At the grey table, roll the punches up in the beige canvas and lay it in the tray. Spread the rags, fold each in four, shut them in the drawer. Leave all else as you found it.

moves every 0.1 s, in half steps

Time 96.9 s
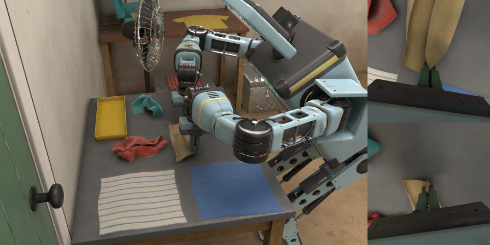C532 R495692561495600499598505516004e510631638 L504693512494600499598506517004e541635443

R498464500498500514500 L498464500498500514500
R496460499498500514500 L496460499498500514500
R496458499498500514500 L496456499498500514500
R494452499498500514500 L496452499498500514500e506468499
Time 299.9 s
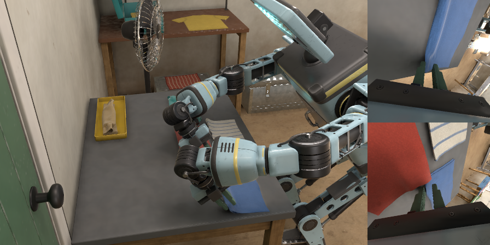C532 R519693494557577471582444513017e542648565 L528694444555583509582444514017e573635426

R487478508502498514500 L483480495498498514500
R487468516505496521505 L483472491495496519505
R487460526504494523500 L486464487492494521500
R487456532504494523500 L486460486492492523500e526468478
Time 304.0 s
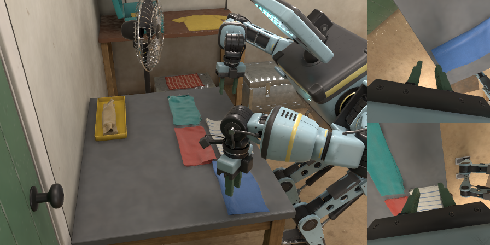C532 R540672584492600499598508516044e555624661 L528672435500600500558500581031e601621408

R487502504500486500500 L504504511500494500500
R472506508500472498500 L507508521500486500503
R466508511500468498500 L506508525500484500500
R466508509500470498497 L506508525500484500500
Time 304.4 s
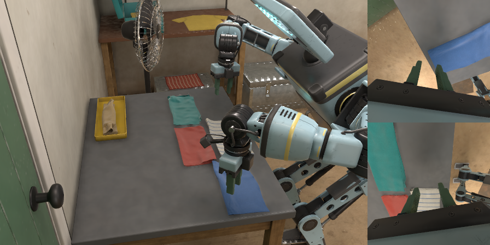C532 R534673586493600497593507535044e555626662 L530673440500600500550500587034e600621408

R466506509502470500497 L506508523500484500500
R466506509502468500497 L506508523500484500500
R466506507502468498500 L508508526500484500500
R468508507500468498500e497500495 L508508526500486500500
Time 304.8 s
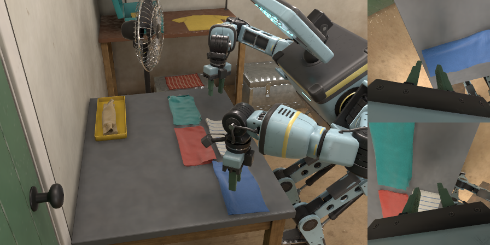C532 R527675587495600498582506557041e554628662 L531675445500600500539500592034e599621409

R468508509500468500500 L506506523500486500500
R466506509502470500500 L506506523500484500500
R466508509502470498500 L506508525500484500500
R466506509500468498500 L506510523500484500500
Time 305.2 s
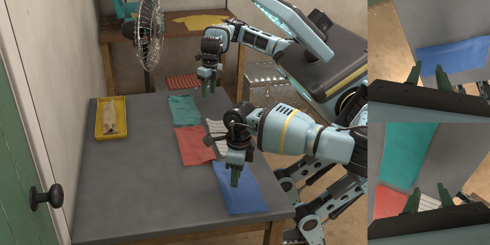C532 R520676589496600498569505572041e554629661 L533676450500600499529500596034e598621410

R468506509500468500500 L506508523500484500500
R468508507502470500500 L506508525502484500500
R468508507502470500500 L506508525502486500500
R466508509500468498497 L506508523500486500500
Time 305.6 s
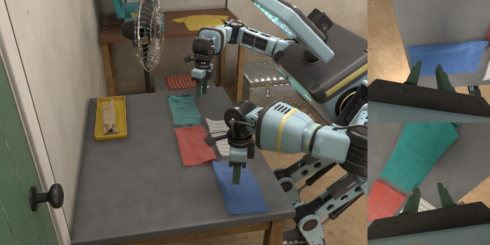C532 R512678591497600498547503588041e552631660 L534678456500600500516500599034e597621410

R466506509500468498500 L506508523500484500500
R468506509502470500500 L506508523500484500503
R468508509502470500500 L508508524500484500500e493492507
R468508507502468498500 L506506523500484500500e493492507
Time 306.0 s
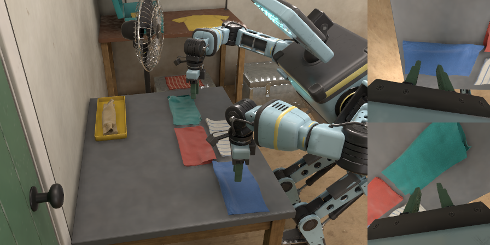C532 R505679593499600498524502597038e550632657 L536680461500600500504500600037e595620412

R466506509502468498500e490496486 L506506525500484500500e490492509
R466506509500470500500 L506508525500486500500
R466506507500468500500 L506508523500486500500
R468508509502468498500 L508508524500484500500
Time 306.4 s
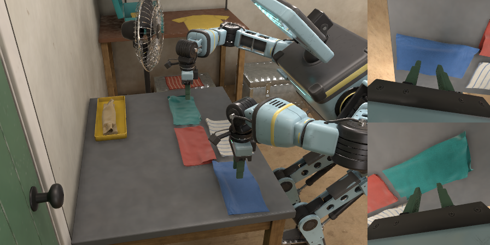C532 R497681595500600499500501600038e548632654 L537682466500600499492501600037e593619413

R468506509502470498500 L508508526500484500500
R470506507500470500500 L506508523502486500500
R481504505500482500500 L504504513502492500500
R494502501 L501502504
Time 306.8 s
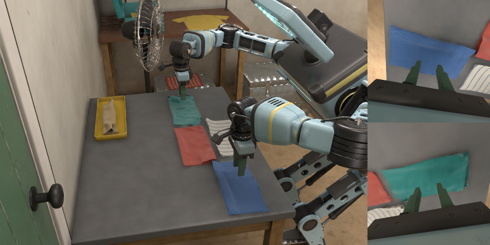C532 R492682596501600500483500599038e546633652 L538683470500600500483500599037e591619414

hold
hold
R500518500500500502500 L500518500
R500536498 L500538500
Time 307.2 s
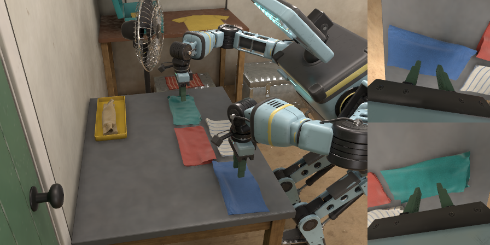C532 R492683596500600500483500599038e546634652 L538684471500600500484500599037e590619415

R500546498 L500546502
R498544498 L500544502498500502500
R498542498 L500542502e491510503
R500540498 L500540502e491512503
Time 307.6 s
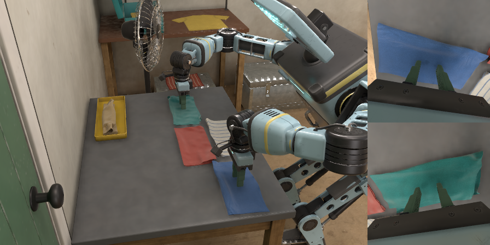C532 R492694596500600500483500599038e545638652 L538696471500600499484501599037e588623415

R500526500 L500526500e496508501
R500508500
hold
hold
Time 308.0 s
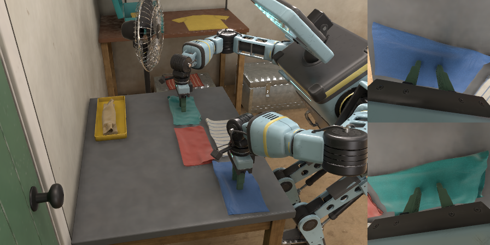C532 R492696595500600500484500599038e545639652 L538698471500600499484501599037e588624415

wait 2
R500502500 L500502500
R500504500 L500504500
R500506500 L500506500
R500506500 L500506500
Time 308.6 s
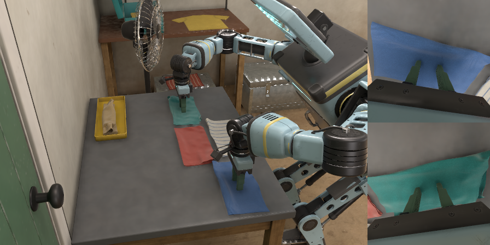C532 R492697596500600500484500599038e545640652 L538699471500600499484501599037e588624415

R500506500 L500506500
R500508500500500500497 L500506500
R500508500500500500496 L500508500500498500496
R500508500500500500496
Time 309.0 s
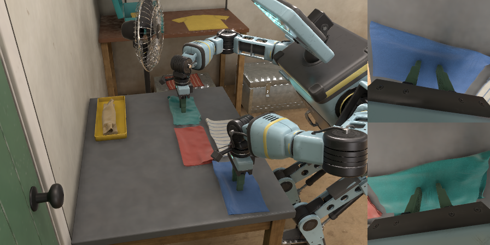C532 R492697595499600500484500599033e545640652 L538699471499600500483500599034e588625415

R500508500500500500496 L500506500
R500508500500500500496 L500506498500500498496
R500508500500500500496
R500506500500500498496 L498506498498500500496
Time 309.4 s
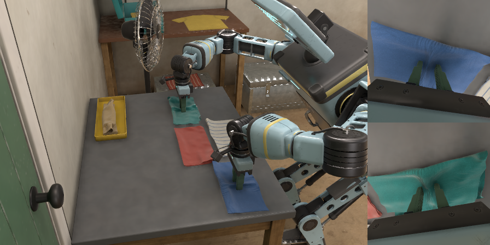C532 R492697595499600500484500599027e545640652 L538699471500600500483499599030e588625415

R500506500500500498496
R500508500500500500496 L500506498498500500496
R500508500500500500496
R500506500500500498497 L500506498500500500496
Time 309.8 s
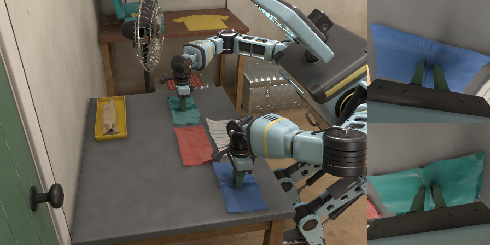C532 R492697596499600500484500599019e545640652 L538699471499600500483500599019e588625415

hold
hold
R500508500500500500496 L500508498498500500496
hold
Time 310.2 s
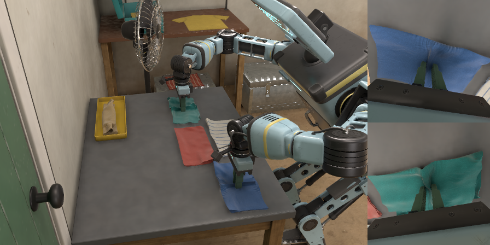C532 R492697595499600500484500599015e545640652 L538699471499600500483500599015e588625415

R500506500500500500496 L500506498498500498496
hold
R500508500500500500497 L500506498500500500497
hold
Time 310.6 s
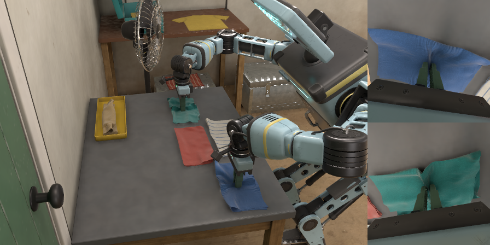C532 R492697595499600500484500599009e545640652 L538699471499600500483500599007e588625415

R500508500500500498497 L500508498498500500497
hold
R500506500500498500497 L500506500
hold
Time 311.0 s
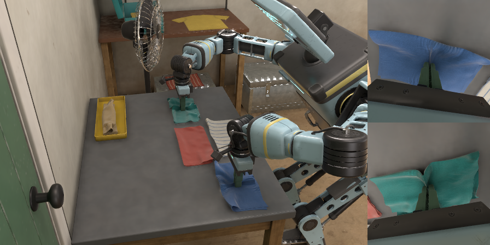C532 R492697596499600500483500599003e545640652 L538699471499600499483501599002e588625415

R500508500 L500506500500500498497
R502508500500500498505
L500506500500500500500
R500508500500500498505 L500506500500500500505
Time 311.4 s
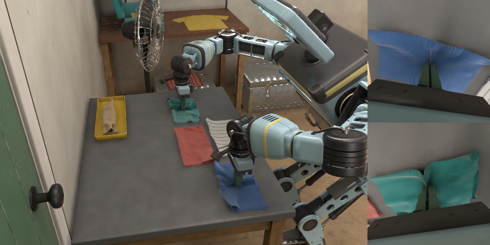C532 R492697596499600500483500599004e545640652 L538699471500600500483500599002e588625415

hold
hold
R500508500500500500500
hold
hold
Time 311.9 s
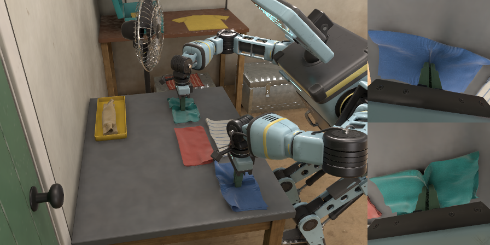C532 R492697596499600500483500599004e545640652 L538699471500600500483500599002e588625415

L500506500500500500517
hold
hold
hold
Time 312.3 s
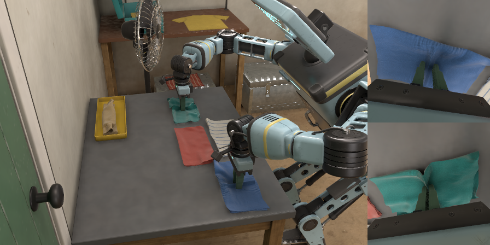C532 R492697596499600500483500599004e545640652 L538699471499600500483500599019e588625415

L498508500500500500521
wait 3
L500510500
hold
hold
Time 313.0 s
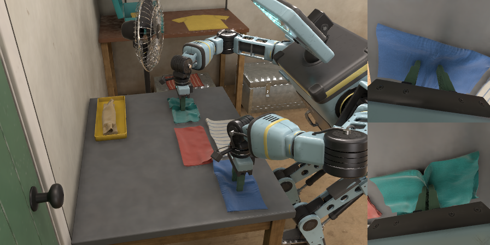C532 R492697596499600500483500599004e545640652 L538699471499600500483500599040e588625415

hold
L500508502
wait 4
L500510500
L500510500498500498496
hold
L500508500498500500497
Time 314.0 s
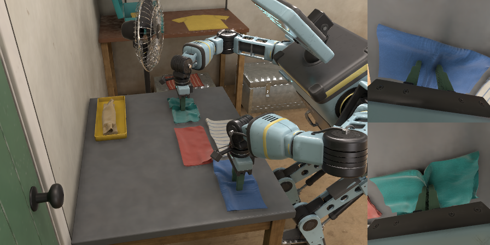C532 R492697596499600500483500599004e545640652 L538699471500600500483500599035e588625415

hold
L500510498
hold
L500510498498500498496
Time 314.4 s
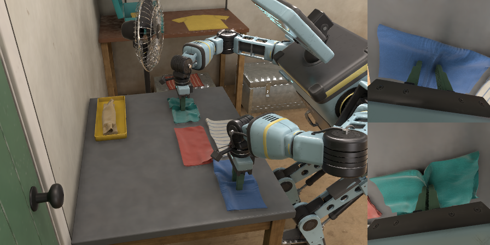C532 R492697596499600500483500599004e545640652 L538699471499600500483500599030e588625415

hold
L501510496498500500497
hold
hold
L500508498
